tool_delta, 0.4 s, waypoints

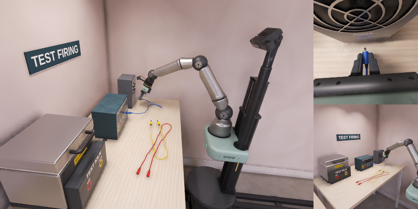R -102 589 1313, -43 90 4, 9 1 100, 12. Base. Camera 658, 2 44 90, 100 -6 0

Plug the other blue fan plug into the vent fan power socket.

R518500508500500499488 B500500500
